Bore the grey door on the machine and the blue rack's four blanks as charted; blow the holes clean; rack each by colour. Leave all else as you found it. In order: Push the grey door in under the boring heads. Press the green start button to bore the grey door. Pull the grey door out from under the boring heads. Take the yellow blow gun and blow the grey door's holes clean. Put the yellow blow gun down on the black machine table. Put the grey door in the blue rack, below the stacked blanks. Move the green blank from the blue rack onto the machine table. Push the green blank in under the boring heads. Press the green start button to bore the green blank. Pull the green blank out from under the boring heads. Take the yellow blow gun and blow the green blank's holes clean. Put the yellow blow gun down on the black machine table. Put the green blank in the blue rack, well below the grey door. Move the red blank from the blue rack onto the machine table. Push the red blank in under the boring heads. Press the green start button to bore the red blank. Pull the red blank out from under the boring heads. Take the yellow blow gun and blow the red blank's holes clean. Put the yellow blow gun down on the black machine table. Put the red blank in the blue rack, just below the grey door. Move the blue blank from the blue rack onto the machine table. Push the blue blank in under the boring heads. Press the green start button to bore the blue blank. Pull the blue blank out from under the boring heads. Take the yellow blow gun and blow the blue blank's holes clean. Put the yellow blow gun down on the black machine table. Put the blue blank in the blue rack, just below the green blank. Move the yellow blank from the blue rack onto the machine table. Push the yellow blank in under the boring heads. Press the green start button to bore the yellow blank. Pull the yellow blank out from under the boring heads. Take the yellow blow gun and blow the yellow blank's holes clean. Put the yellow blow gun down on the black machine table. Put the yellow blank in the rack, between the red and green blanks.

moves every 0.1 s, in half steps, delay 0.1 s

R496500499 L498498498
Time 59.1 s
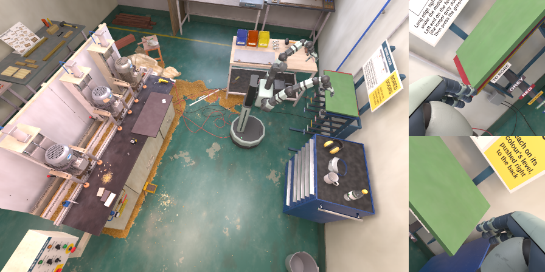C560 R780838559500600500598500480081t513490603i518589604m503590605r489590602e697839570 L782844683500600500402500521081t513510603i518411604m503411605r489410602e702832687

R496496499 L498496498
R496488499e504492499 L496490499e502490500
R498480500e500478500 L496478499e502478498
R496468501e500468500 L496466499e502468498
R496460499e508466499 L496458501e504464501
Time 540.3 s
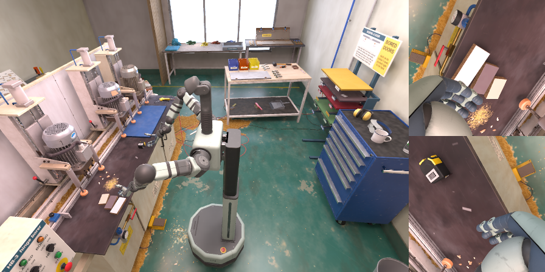C538 R366751569400500497500600500081t513489603i517589604m503589605r489590602e444667594 L347751448405499532501400500049t512492604i518430605m504429605r490429602e415670401

B501525499
B501520499
B500515499
B500510499
B500505500
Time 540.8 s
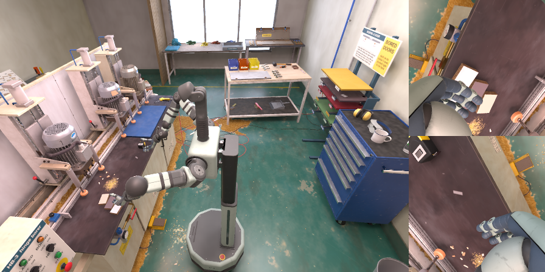C538 R362752557400500498500600500081t513489603i517589604m503589605r489590602e442667582 L343752436406500533500400500049t512492604i518430605m504429605r490429602e413669388

hold
hold
hold
hold
hold
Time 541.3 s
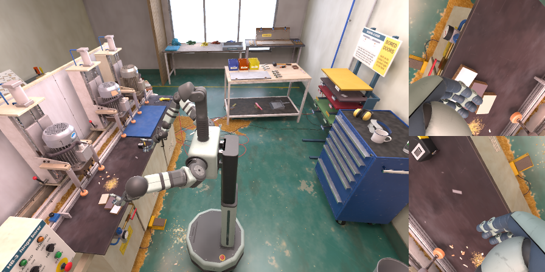C538 R362752557400500497500600500081t513489603i517589604m503589605r489590602e442667581 L343752435405500533500400500049t512492604i518430605m504429605r490429602e413669387

hold
hold
hold
hold
hold
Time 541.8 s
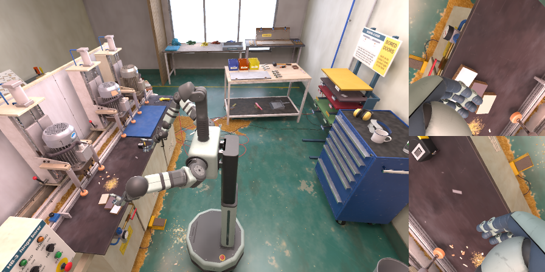C538 R362752557400500497500600500081t513489603i517589604m503589605r489590602e442667581 L343752435405499533500400500049t512492604i518430605m504429605r490429602e413669387

L499498484500498500500t500497500i500503500m500503500r500503500
L497496462500494502500t500495500i500505500m500505500r500505500
L492496434500488502500i500505500m500505500r500505500
L487496410500484502500t500496500i500505500m500505500r500505500
L484496397500484504500t500496500i500505500m500505500r500505500
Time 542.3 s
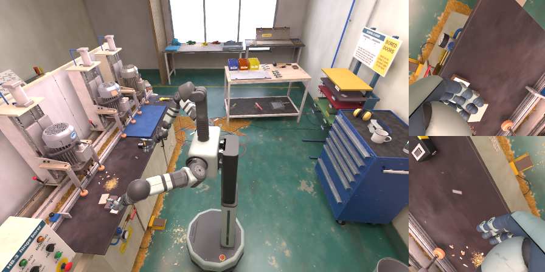C538 R362752557400500497500600500081t513489603i517589604m503589605r489590602e442667581 L341751425404499526501400500041t513488604i517435605m504434605r490434602e416670382

L484494391500482504500t500496500m500505500r500505500
L484494387500480504500t500496500i500504500m500505500r500505500
L482494389500480504500t500496500i500504500m500505500r500505500
L482494391500482504500t500496500i500504500m500505500r500505500
L482494389500482504500t500496500i500504500m500505500r500505500e517510481
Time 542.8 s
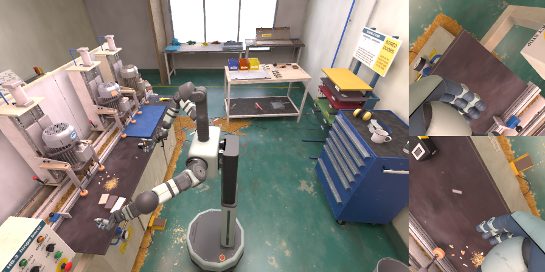C538 R362752556400500497500600500081t513489603i517589604m503589605r489590602e442667581 L336750397401495511505400500029t513483605i517441605m504441605r490441602e425674371

L482494387500480502500t500496500i500504500m500505500r500505500
L482494389500480502500t500495500i500504500m500505500r500505500
L484496397500482504500t500495500i500504500m500506500r500505500
L486494404500482504500t500495500i500504500m500506500r500505500
L489494428500486502500t500495500i500504500m500506500r500505500
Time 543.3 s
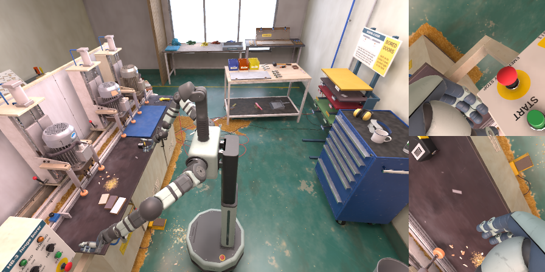C538 R362752556400500497500600500081t513489603i517589604m503589605r489590602e442667581 L330749363401492492508400501014t513475605i517447605m504450606r490449602e430678366

L494496454500492502500t500495500i500504500m500506500r500505500
L499496480t500495500i500504500m500505499r500505500
Lt500495500i500504500r500505500
Lt500495500i500505500
Lt500495500i500505500
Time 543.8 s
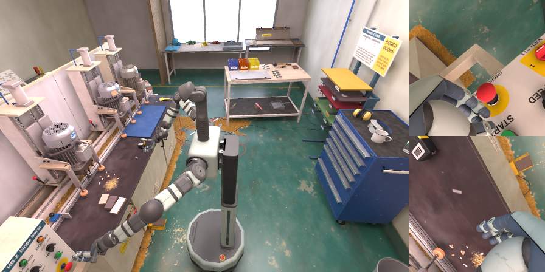C538 R362752556400500497500600500081t513489603i517589604m503589605r489590602e442667581 L328749354401491487509400501000t513468605i517453605m504458605r490457602e430680365

Lt500498499i500502500
Lt501488495i500506497m500504498
Lt503474486i499515492m500508496
L502496506t504468481i498519490m501510495
Lt503477488i499514493m501506497
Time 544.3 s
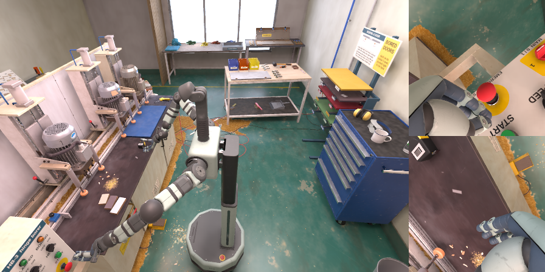C538 R362752556400500497500600500081t513489603i517589604m503589605r489590602e442667581 L328748354401491487509400501000t512461602i517457605m503460604r490458602e430680365

Lt503489495i500509496m502503499
Lt502499499i500503499m501501500
Lt500504501i500501500m500499501
L500498500i499501500
L492498502t499503500
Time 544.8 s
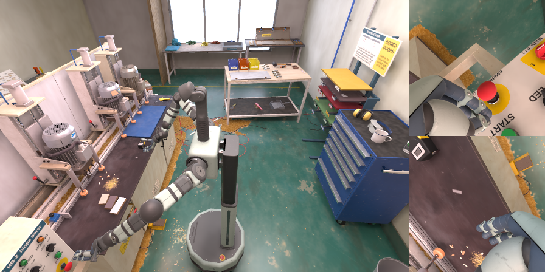C538 R362752556400500497500600500081t513489603i517589604m503589605r489590602e442667581 L328748355401491487509400501000t513461602i519454606m504460604r490458602e430680365

L482496503
L468494503498498500500
L458492506
L452494506
L452494506
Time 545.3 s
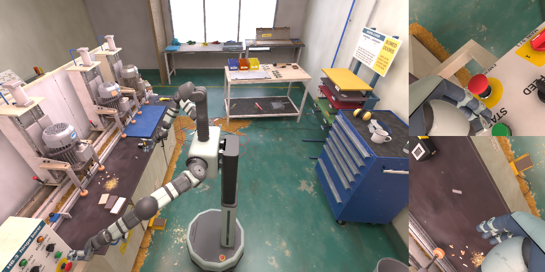C538 R362752556400500497500600500081t513489603i517589604m503589605r489590602e442667581 L321748355401491486509400502000t513462602i518455606m504460605r490458602e424681369

L454494506
L464494507
L476496507
L482494505m499497502
L486492505
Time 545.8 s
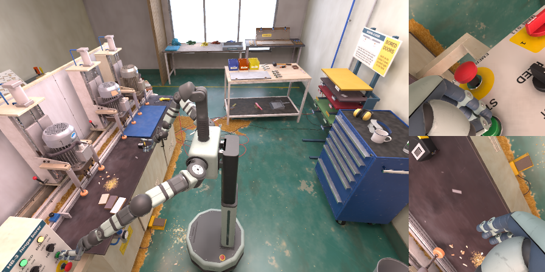C538 R363751556400500497500600500081t513489603i517589604m503589605r489590602e442667581 L311748356401492486508400502000t513463602i518455606m504463602r490458602e416685375

hold
Lt500501500
hold
L492488504i500501500m499493504r499498501
L500488504t499516504i501486503m497478508r498483504
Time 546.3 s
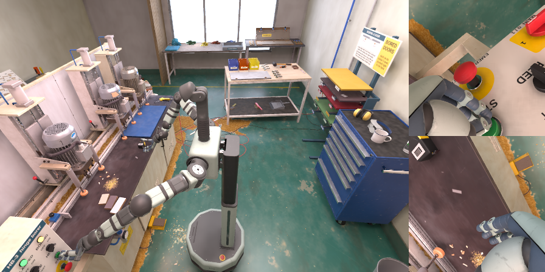C538 R362751556400500497500600500081t513489603i517589604m503589605r489590602e442667581 L310749356401492487508400502000t513463602i518455606m504464601r490458602e415686376

L514488501t499538504i500466502m498458507r499464503
L536492501t499545500i500463499m498453505r499461500
R504500502 L552498500498502498500t500533497i499470496m499454500r501474498e533476475
R510500502502496498500 L562502502496506496500m502478496r502486497e539476473
R520500503506490494500 L567502514494514494500i499493498m502492497r501492497e541478472
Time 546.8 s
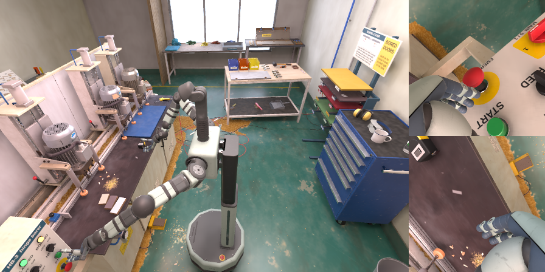C538 R362752557400501497501600500081t513489603i517589604m503589605r489590602e442667581 L318748356401492488508400502081t512508604i519415606m501413607r488417605e420682372

R532504507512482488500 L567506534487526486500m502500499
R540510510515474481500 L562510550479536481500r500497499
R545512514517470477500 L556514560475544479500
R547514516517468477500 L553514566475548477500
R548514512519466475500 L553516568473550475500t500499500
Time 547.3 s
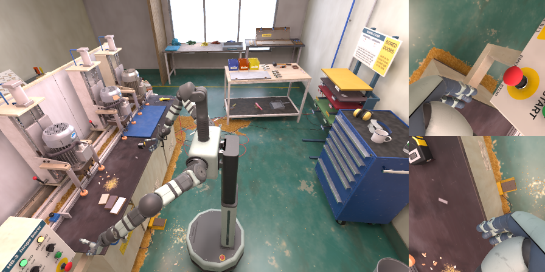C538 R372755558404518477514598515081t513489603i517589604m503589605r489590602e447663582 L334751368402508519496402519081t512511603i518411604m504410605r489410602e430674367

R548512510519466475500 L553516568473550475500
R548512512519466475500 L553514568473550475500
R546512510519466477500 L551514566475548475500
R546512510519466477500 L551514568475548475500
R546512510519466475500 L551516570473550475500
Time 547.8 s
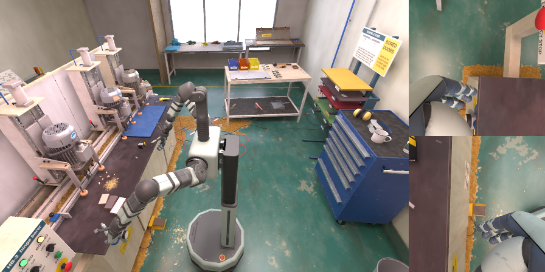C538 R385759560423544454527588539081t513489603i517589604m503589605r489590602e452656580 L349757388425538554489412547081t512510603i518411604m504410605r489410602e427662376

R546514510519468475500 L551516570473550477500
R546514508519466477500 L551516570473548475500
R546512508519466477500 L549514570473548475500e463474585
R546512508519466477500 L549514574473550475500e463480593
R546514508521468475500 L549516574473550477500e468486595
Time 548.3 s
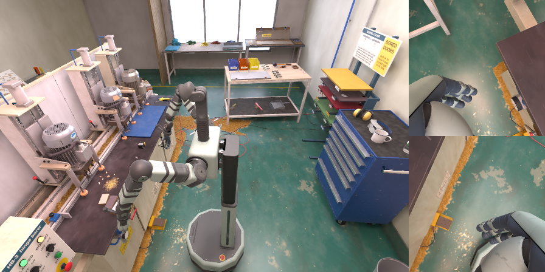C538 R398764562453568444529572563081t513489603i517589604m503589605r489590602e449651573 L364763407467567566499430571081t512510603i518411604m504410605r489410602e419653394

R544514506519468475500 L547516572475546477500e474494595
R542514504517468477500 L545516570477544477500
R536512503515474481500 L538514559479538481500
R528506503512482488500 L530510543485528487500
R518502501506488492500 L519504525492518492500
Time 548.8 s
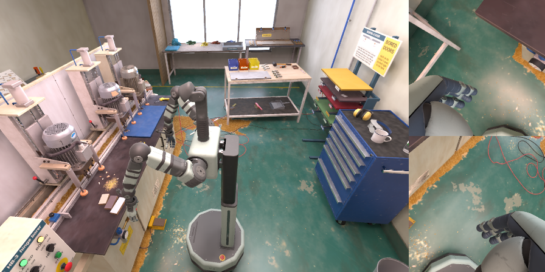C538 R410768564483583447522555580081t513489603i517589604m503589605r489590602e442649562 L377768425507584554518445582081t512510603i518411604m504410605r489410602e413651420

L510500510496508496500
hold
hold
L500500498
R502500500
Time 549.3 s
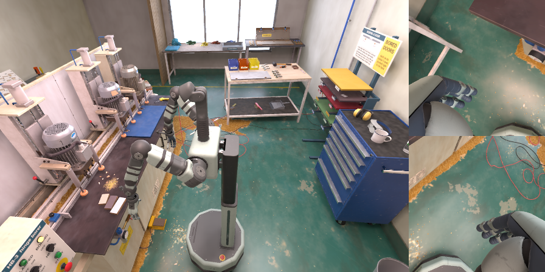C538 R411768564488584448520554582081t513489603i517589604m503589605r489590602e441649561 L378768427512585551521447582081t512510603i518411604m504410605r489410602e412651425

R502500500
R500500500502500500500 L500500496
hold
hold
R502500498
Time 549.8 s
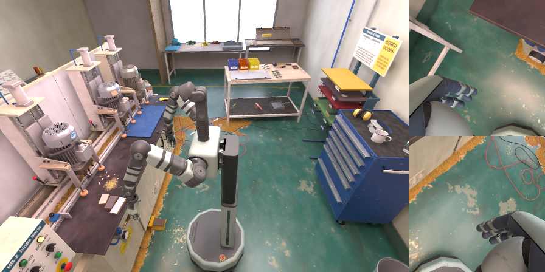C538 R411769564488585449520553582081t513489603i517589604m503589605r489590602e440649560 L378769427512585552520447582081t512510603i518411604m504410605r489410602e412652424

hold
hold
B501497500
R502498500 B502493501
B502488501
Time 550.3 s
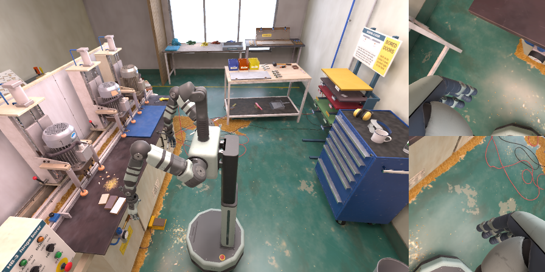C538 R411769564488585449520553583081t513489603i517589604m503589605r489590602e440649561 L378769427512585552520447582081t512510603i518411604m504410605r489410602e412652425

B503484501
B505479502
B506475503
B507471503
B507466503
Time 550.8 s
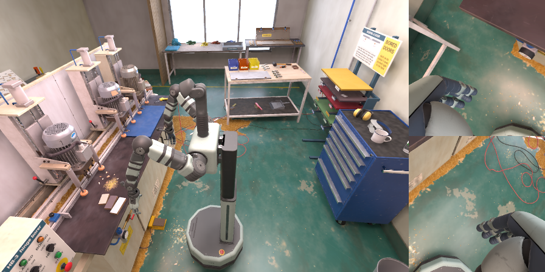C538 R410769575488585448520553583081t513489603i517589604m503589605r489590602e439649570 L378769438512585552520447582081t512510603i518411604m504410605r489410602e412652434

B508461503
B509458504
B510455505
B511452505
B512449504
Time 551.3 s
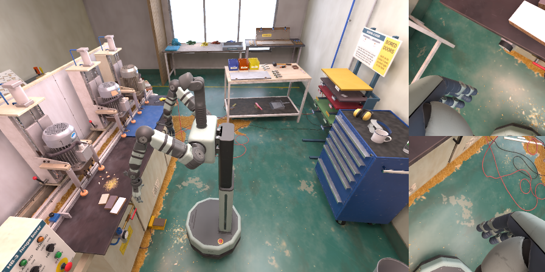C538 R406769597489585448519553583081t513489603i517589604m503589605r489590602e436649591 L376769459511585552518447583081t512510603i518411604m504410605r489410602e410652455

B513446504
B513443505
B514440506
B515438506
B515437506
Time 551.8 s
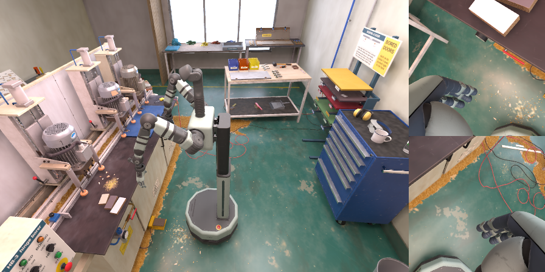C538 R402769627490585448517553583081t513489603i517589604m503589605r489590602e432649621 L375769488510585552517447583081t512510603i518411604m504410605r489410602e409652484

B515435506
B515433506
B515433506
B516432506
B516431506
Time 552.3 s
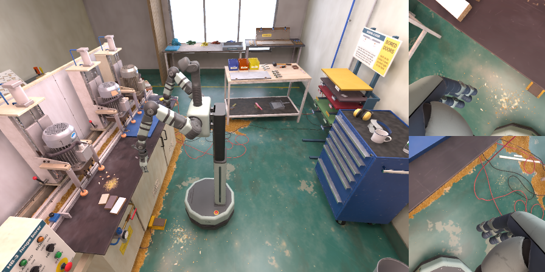C538 R396769662491585448515553584081t513489603i517589604m503589605r489590602e426649657 L372769523509585552515447584081t512510603i518411604m504410605r489410602e406652519

B516431507
B516433507
B516433506
B515433506
B515433506
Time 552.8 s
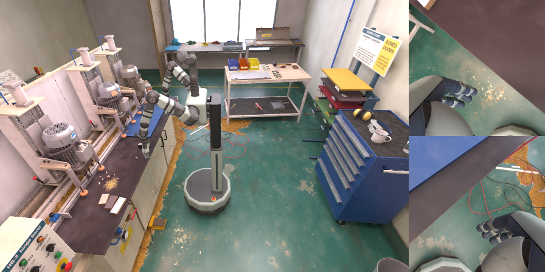C538 R388769698492585448513553584081t513489603i517589604m503589605r489590602e418649693 L367769559508585552513447584081t512510603i518411604m504410605r489410602e402652555

B514436506
B514438506
B514440506
B514443505
B513445505
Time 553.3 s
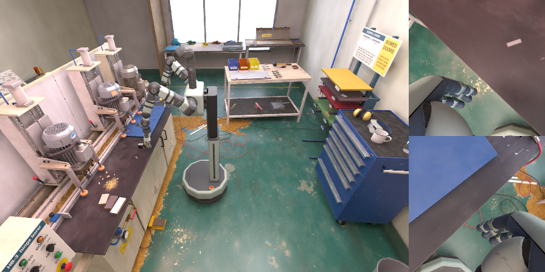C538 R381769731494585447511553584081t513489603i517589604m503589605r489590602e411649727 L363769591506585552511447584081t512510603i518411604m504410605r489410602e398652589

B512447505
B511450505
B510453504
B510457504
B509461503
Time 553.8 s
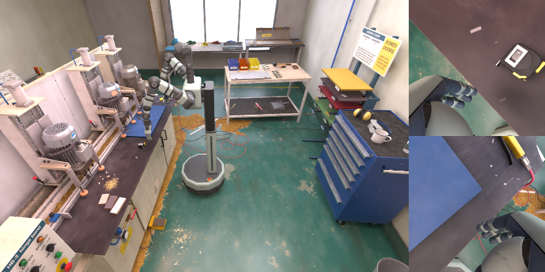C538 R374769757494585447509553584081t513489603i517589604m503589605r489590602e404649755 L359769617505585553510447584081t512510603i518411604m504410605r489410602e394652616

B508465503
B507470503
B506474503
B505477502
B504482502
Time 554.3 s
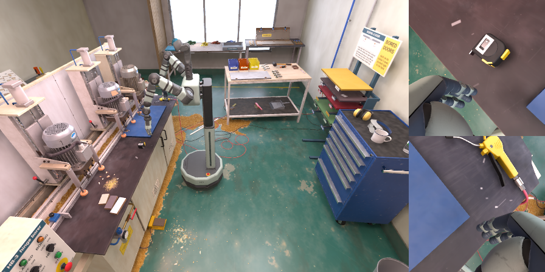C538 R370769774495585447508553584081t513489603i517589604m503589605r489590602e400649772 L356769633505585553509447584081t512510603i518411604m504410605r489410602e391652634

B503487501
B502491501
hold
hold
hold
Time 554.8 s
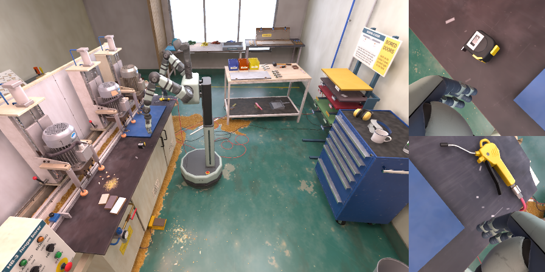C538 R369769779495585447508553584081t513489603i517589604m503589605r489590602e398649779 L356769638505585553508447585081t512510603i518411604m504410605r489410602e390652640

hold
hold
hold
R494508506 L490508506
R482520509 L478518511
